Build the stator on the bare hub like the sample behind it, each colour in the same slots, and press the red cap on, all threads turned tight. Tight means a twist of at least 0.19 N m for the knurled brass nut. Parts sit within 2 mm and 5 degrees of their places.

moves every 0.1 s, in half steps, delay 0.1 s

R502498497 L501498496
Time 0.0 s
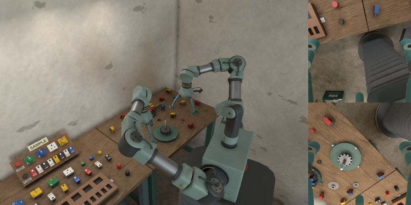C533 R545715563500600500453500412142t500418647i571541647m429541647e615643562 L482706491500600500547500588142t500582647i571459647m429459647e474659422

R502492497 L501492496
R502478497e494482501 L501478496e500482503
R501458496e493462500 L502458497e500464503
R501442496e493446500 L502442497e500448503
R501436496e492440501 L502438497e499442504
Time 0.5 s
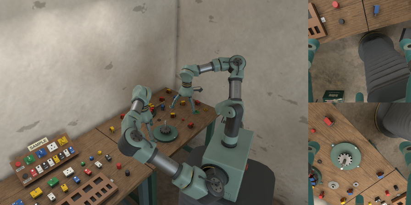C533 R545712563500600500453500412142t500418647i571541647m429541647e615642562 L481704491500600500547500588142t500582647i571459647m429459647e475657422

R501444498e492444504 L501446496e498448503
R501462498e492460504 L500462497e498464503
Re492478504
hold
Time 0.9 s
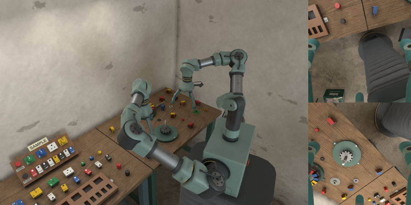C533 R545704563500600500453500412142t500418647i571541647m429541647e615633562 L482695491500600500547500588142t500582647i571459647m429459647e475648422

hold
L502498497
hold
hold
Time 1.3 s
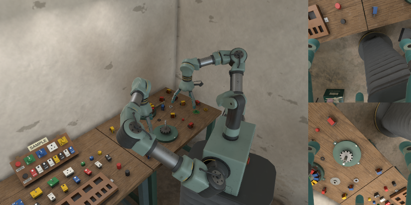C533 R545703564500600500453500412142t500418647i571541647m429541647e615632562 L481695491500600500547500588142t500582647i571459647m429459647e474648422

hold
hold
R506494502
R511492508502502501500
R520490520503502502500
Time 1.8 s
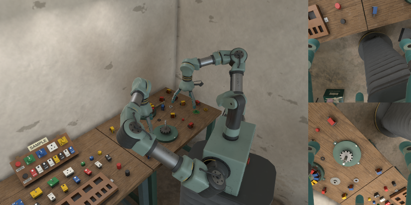C533 R545703564500600500453500412142t500418647i571541647m429541647e615632562 L482695491500600500547500588142t500582647i571459647m429459647e474648422

R528490529505504504500
R538490539504504505500
R548490546504504505500
R556490552505504506500
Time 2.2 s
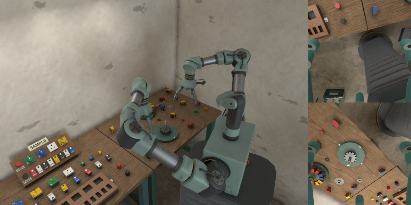C533 R549702569498600501451500413142t500418647i571541647m429541647e619633562 L482695491500600500547500588142t500582647i571459647m429459647e474648422

R564494555505504506500
R571498558505504506500
R576504559502504507500
R580512560502504507500e574552505
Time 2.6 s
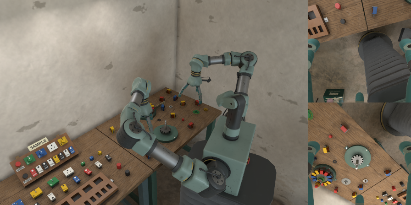C533 R559702578494600504449500414142t500418647i571541647m429541647e630638562 L482695491500600500547500588142t500582647i571459647m429459647e474648422

R582520557501502506500e574562508
R582532554498500506500e572572511
R579540551496496505500e565578513
R572550544496494505500e558586516
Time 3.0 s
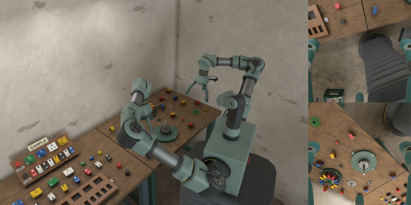C533 R571705587490599503449498414142t500418647i571541647m429541647e642647563 L482695491500600500547500588142t500582647i571459647m429459647e474648422

R563560539495490504500e548592519
R552568531495486504500e539596522
R540574527493482502500e528600526
R526576522493480502500e516600529
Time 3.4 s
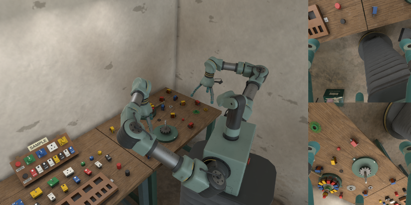C533 R580715594487599500453494412142t500418647i571541647m429541647e652660565 L482695491500600500547500588142t500582647i571459647m429459647e474648422

R512576517493476502500e503598532
R499576512494472501500e492596534
R487572508496470499500e481590536
R475566504497468498500e468586539
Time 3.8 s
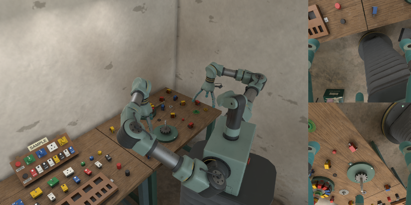C533 R582727597486599494465489407142t500418647i571541647m429541647e654675569 L482694491500600500547500588142t500582647i571459647m429459647e474648422

R466558502500466497500e458574539
R459550502502464497500e453566540
R456542502504464495500e447552538
R453532502505464494500e442542534
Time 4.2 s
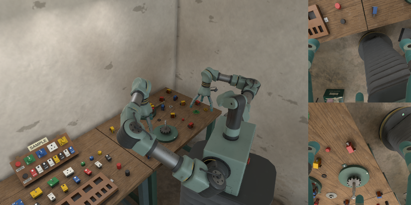C533 R578736597489599491482489402142t500418647i571541647m429541647e649687574 L482695491500600500547500588142t500582647i571459647m429459647e474648421

R452524501506466495500
R453516502508466493500
R456510502509468494500
R459504502509472494500e445514524
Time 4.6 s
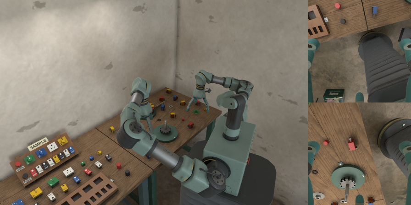C533 R570741598493599492500492400142t500418647i571541647m429541647e641692579 L482695491500600500547500588142t500582647i571459647m429459647e474648421

R463500502509474494500e453504520 Le500498507
R469496502509478494500e455500516
R473494502509480494500e461494516 Le501502506
R478492503509484494500
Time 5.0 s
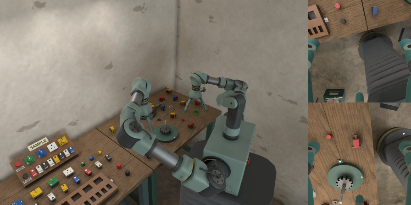C533 R565741599497600496514497401142t500418647i571541647m429541647e634694582 L482694491500600500547500588142t500582647i571459647m429459647e474647422

R482492501506488495500
R487492500505492496500
hold
hold
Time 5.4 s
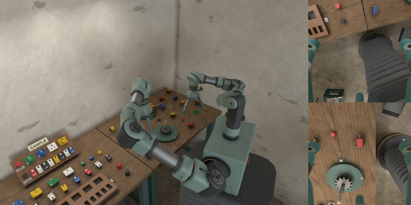C533 R562741600500600499520499402142t500418647i571541647m429541647e630693584 L482695491500600500547500588142t500582647i571459647m429459647e474648421

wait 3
R500494497
R501492496
hold
hold
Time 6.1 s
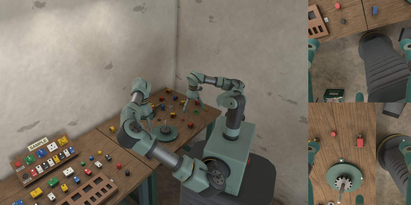C533 R562740600500600500521500402142t500418647i571541647m429541647e629693584 L482695491500600500547500588142t500582647i571459647m429459647e474648421

hold
R501498496t500501500i499500500m501500500 L498496493
R501510496t500509500i492496500m508496500 L482498481500494500500
R501528496t500512500i490494500m510494500 L460498463500486500500
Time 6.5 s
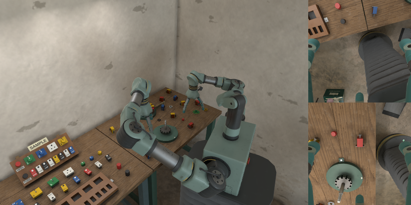C533 R562740600500600500521500402142t500419647i570540647m430540647e629693584 L481694491500600500547500588142t500582647i571459647m429459647e474648421

R501560496t500511500i491494500m509494500 L427498431500474500500
R501588496t500507499i491495499m509495499 L397498398500464500500
R501608496t500506500i491495500m509495500 L375498364502454501500
R501612496t500505500i491495500m509495500 L365498339502448501500
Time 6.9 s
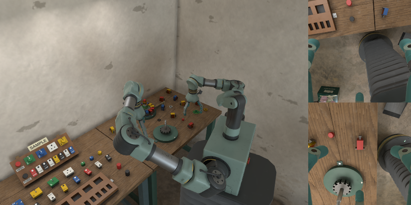C533 R562749600500600500521500402115t500433647i556533647m444533647e630694584 L470694481500600500535500594142t500582647i571459647m429459647e472648413

R502602497500498503500t500506500i490494500m510494500 L377498328500446500500
R502586497t500507500i490494500m510494500 L393498330500448500500
R502566497t500508500i490494500m510494500 L421498356500458500500
R502546497t500508500i490494500m510494500 L444498388500468500500
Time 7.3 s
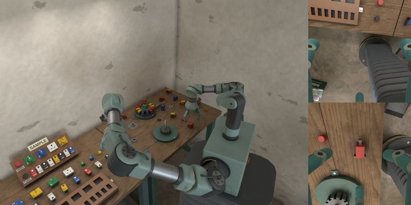C533 R561765600500600500521500402092t500441647i545526647m455526647e630697583 L451694456500600501508499600142t500582647i571459647m429459647e471650392

Rt500508500i490494500m510494500 L470498430
Rt500508500i490494500m510494500 L485498464
Rt500509500i489494500m511494500
Rt500512500i489494500m511494500 L499498494
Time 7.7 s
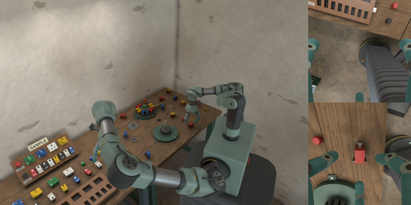C533 R562770599499600500521500402067t500452647i533519647m467519647e630698584 L446695445500600501497499600142t500582647i571459647m429459647e472652381

R501498498t500512500i495497500m505497500
Rt500512500i496497500m504497500
Rt500509500i499499500m501499500
Rt500511496i483490493m517490493
